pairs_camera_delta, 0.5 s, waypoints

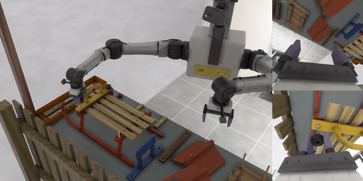R -329 54 1640, 2 79 61, 35 -58 74, 32. L 349 127 1227, 2 79 62, -95 -18 25, 94. Base. Camera 1298, -2 -79 -62

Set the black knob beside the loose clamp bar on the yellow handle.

R: position x=-9 y=-5 z=+5 rotation rx=+0.5 ry=-2.9 rz=-2.1 grip=-9 | L: position x=+0 y=+0 z=+0 | base forward=+0 left=+0 turn_left=+0.0
